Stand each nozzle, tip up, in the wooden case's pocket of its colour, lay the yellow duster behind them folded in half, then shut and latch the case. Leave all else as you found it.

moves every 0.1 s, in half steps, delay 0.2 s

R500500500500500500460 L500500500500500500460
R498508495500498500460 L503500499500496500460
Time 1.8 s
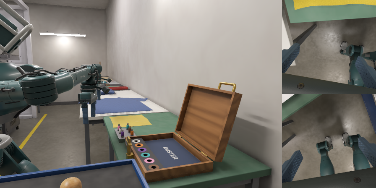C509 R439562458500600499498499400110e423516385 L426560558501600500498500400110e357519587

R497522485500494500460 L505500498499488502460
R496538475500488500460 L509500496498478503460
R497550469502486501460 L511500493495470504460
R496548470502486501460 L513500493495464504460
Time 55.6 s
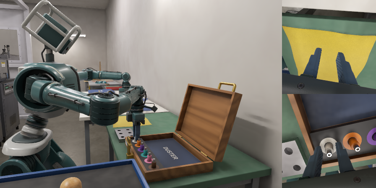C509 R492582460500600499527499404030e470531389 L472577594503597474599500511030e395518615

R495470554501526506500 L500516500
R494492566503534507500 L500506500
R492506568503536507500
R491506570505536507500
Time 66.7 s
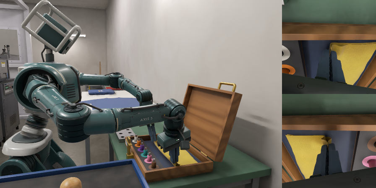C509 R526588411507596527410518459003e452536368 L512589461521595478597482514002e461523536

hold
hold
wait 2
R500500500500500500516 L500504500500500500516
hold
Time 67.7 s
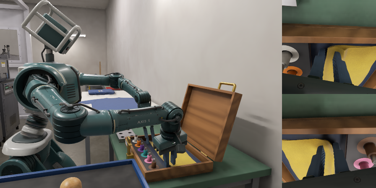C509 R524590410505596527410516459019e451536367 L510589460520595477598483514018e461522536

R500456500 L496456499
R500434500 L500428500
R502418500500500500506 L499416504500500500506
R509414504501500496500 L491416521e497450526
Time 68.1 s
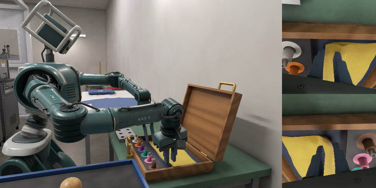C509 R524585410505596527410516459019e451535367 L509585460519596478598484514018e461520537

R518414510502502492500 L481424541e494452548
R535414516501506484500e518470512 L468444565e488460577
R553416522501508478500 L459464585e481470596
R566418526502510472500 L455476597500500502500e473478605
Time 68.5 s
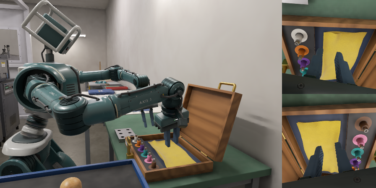C509 R527565411509596527410520461025e454528368 L506567466519596478598484514024e459509547

R572420528503510468500 L453482596e466484601
R574418528503510466500 L451484596e458486601
R574418528503510466500 L452484598
R572418528503512466500 L452484598
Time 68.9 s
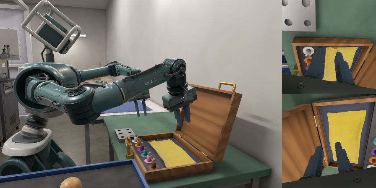C509 R541548416531591527414539467025e460523374 L497561486519596477598484514024e452504570

R572420528503512468500 L452486598
R574418528503510468500 L452484598
R572418528503510466500 L453484596
R568420525503512466500 L453484594e421498571
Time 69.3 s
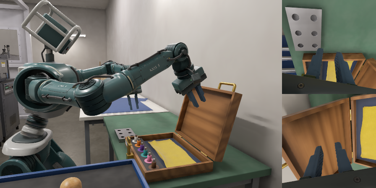C509 R556530422554580526423559475025e466518382 L487558507519596477598484514024e440504589

R562426524502510470500 L457486587
R549442519501508476500 L467488569
R534460511499506484500 L477492548
R520482504500504492500 L489496524
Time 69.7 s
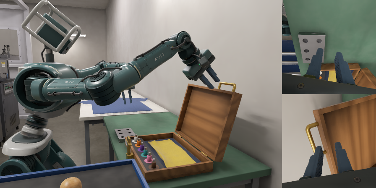C509 R569516427570567523436574481025e470515388 L478555524519596477598484514024e427505600

R506494501 L496500507
hold
hold
hold
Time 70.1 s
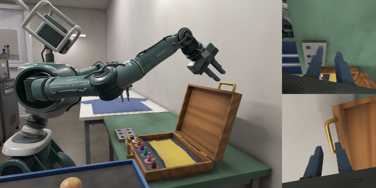C509 R574510429576562521441579482025e471513392 L475553531519596478598484514024e421506604

R514514501e501496504
R528526504
R538532506
R539534508
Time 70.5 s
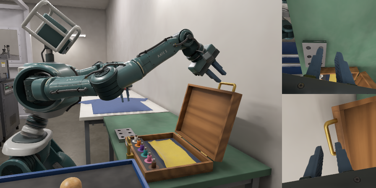C509 R577513429576562521441579482025e472512393 L475554531519596478598484514024e421506604

R535530508
R527524508500500498500
R515512505
R506504501
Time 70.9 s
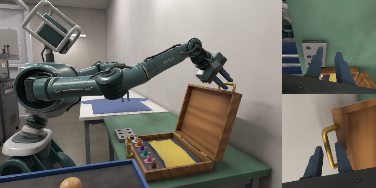C509 R583519431576562521441579482025e474513399 L475554531519596478598484514024e421506604

hold
R500500500500500500476
hold
hold
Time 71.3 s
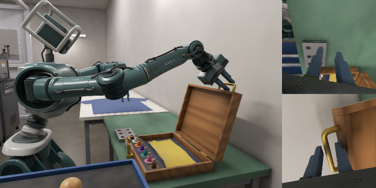C509 R584520431576561521441579482025e475513401 L475554531519596478598484514024e421506604

hold
hold
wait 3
R479496493497498503500
R454490486496498507500
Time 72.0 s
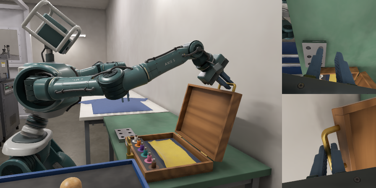C509 R585519431576561521441579483010e475513401 L475554531519596478598484514024e421506604

R427486480496498511500
R409488474493498515500
R398494472492498519500e460496428
R392500471492498519500e459498432
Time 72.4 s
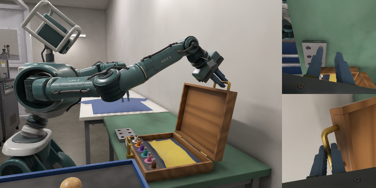C509 R576517429574564521438577483010e472514393 L475554531519596478598484514024e421506604

R392510471492498519500e457504435
R394516471492498519500
R396524472492498519500
R395532473492498519500
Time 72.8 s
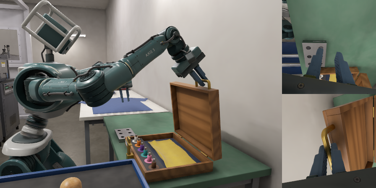C509 R554516422565573519429568480010e463515378 L475554531519596478598484514024e421506604

R399540474492498519500
R401546475494498517500
R405556476494498517500
R411562477494498519500
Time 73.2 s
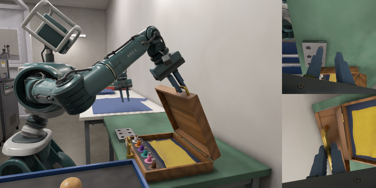C509 R530524415554583515420556477010e450518364 L475554531519596478598484514024e421506604

R416568480494498519500
R422574481494498519500
R428580483494500517500
R436586484496500518500
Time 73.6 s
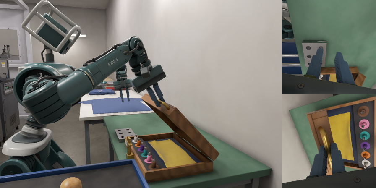C509 R513536410545589512415546475010e440521357 L475554531519596478598484514024e421506604

R442592485496500518500
R450594487496500518500
R459598491496500518500
R467594493496500518500
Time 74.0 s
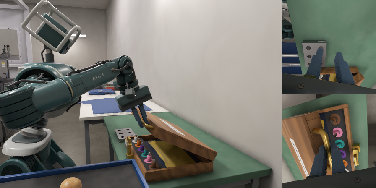C509 R497556406532594508410533473010e425522351 L475554531519596478598484514024e421506604

R477578495497502514500
R486560497497502512500
R492544498
R496534501501502506500
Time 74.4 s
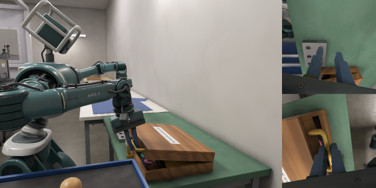C509 R491575404522597505407523472010e424523351 L475554531519596478598484514024e421506604

R498528502501502506500
R498526502501500506500
R498516502
hold
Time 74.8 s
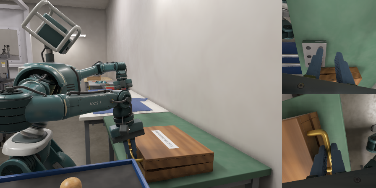C509 R490582404518598504406519472010e424524351 L475554531519596478598484514024e421506604

R500502502500502502500
hold
hold
R500502502500502500512
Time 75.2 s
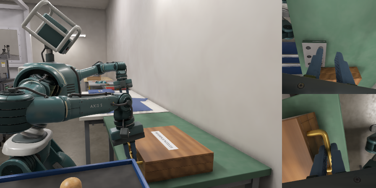C509 R490583404517598504406517472010e425524351 L475554531519596478598484514024e421506604

hold
hold
R502500498500500500500
R502496498
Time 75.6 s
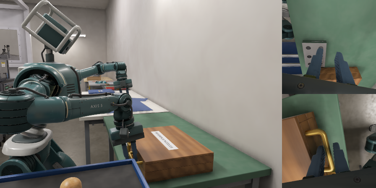C509 R489584404517599504405517473022e425524351 L475554531519596478598484514024e421506604

R502480498
R502460500
R499436504
R497422512500500502504
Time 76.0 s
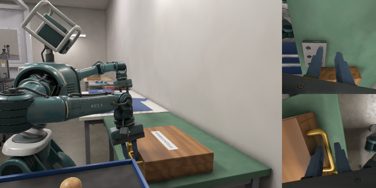C509 R490582404517599504405517472022e425524351 L475554531519596478598484514024e421506604

R494432540498500510500e546498516 Le500502500
R488454567497500516500
R487474581494500517500
R485490579494500517500
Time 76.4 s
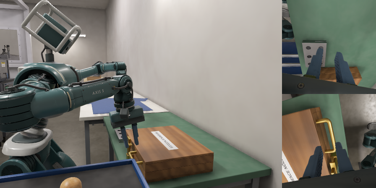C509 R489567410513599503405513473026e434524354 L475554531519596478598484514024e421506604

R488496565497500514500
R493500543498500510500
R495500522
R498500508
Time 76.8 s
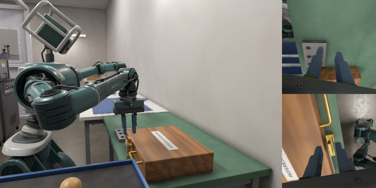C509 R486564424503600500404502472026e446525361 L475554531519596478598484514024e421506604

hold
hold
R500520498
R499538496500502500500
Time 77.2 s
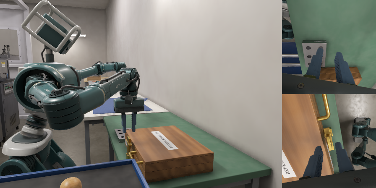C509 R486564427500600499404500472026e449526363 L475554531519596478598484514024e421506604

R499544496
R500538498
R500522500
hold
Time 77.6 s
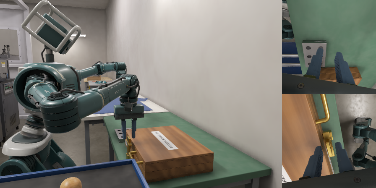C509 R486571426500600499404500473026e447528363 L475554531519596478598484514024e421506604

R500500500
R500500500500500500474
hold
hold
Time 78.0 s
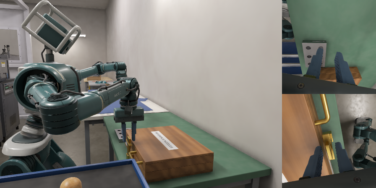C509 R486573426501600499404500473025e447529362 L475554531519596478598484514024e421506604

hold
hold
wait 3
R500500500500476500500
R500500500500450500500
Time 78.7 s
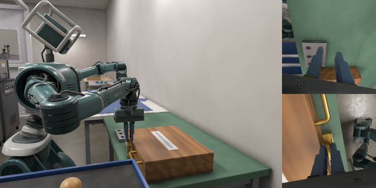C509 R486573426500600499404500473008e447529362 L475554531519596478598484514024e421506604

R498500500498422500500
R498500500498402500500
R498500500498392500500e500496500
R498500500498390500500
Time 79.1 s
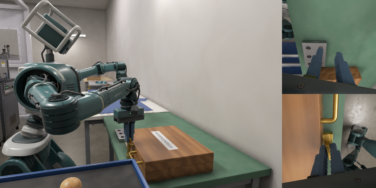C509 R486573426500600499423500436008e447529363 L475554531519596478598484514024e421506604

R496500499498392500500
R497500497498396500500
R497500497498414500500
R497500497498438500500
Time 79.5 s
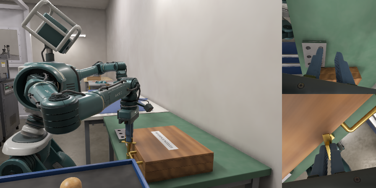C509 R486573426500600500482500402008e447529363 L475554531519596478598484514024e421506604

R497500495498466500500
hold
hold
R497500495500496500522
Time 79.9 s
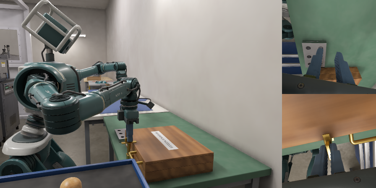C509 R486573427500600499528499404008e448529363 L475554531519596478598484514024e421506604

hold
hold
hold
R500500500
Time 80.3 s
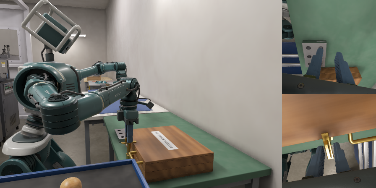C509 R486573426500600499529499404029e447529363 L475554531519596478598484514024e421506604

hold
R500496500500500500540
R500480500e505486503
R500458500
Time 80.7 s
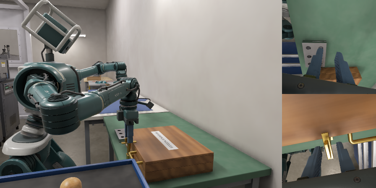C509 R486573426500600499530499404032e447529363 L475554531519596478598484514024e421506604

R499432494
R499414487
R499414477
R498422469
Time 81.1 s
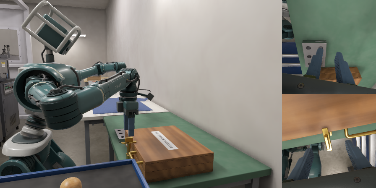C509 R486562425500600499529499404068e448525363 L475554531519596478598484514024e421506604

R498438471e491472494 Le500500502
R498458479e489472494
R500480490
hold
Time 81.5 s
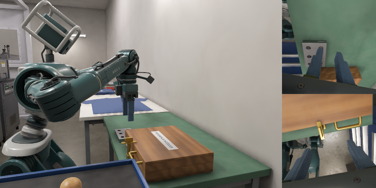C509 R485547420500600499529499404070e446520362 L475554531519596478598484514024e421506604

hold
hold
hold
hold
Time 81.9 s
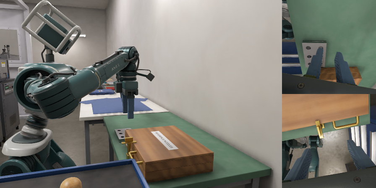C509 R485545419500600499529499404070e446518361 L475554531519596478598484514024e421507604

hold
hold
hold
hold
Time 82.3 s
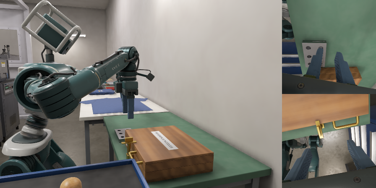C509 R485545419500600499529499404070e446518361 L475554531519596478598484514024e421507604

done
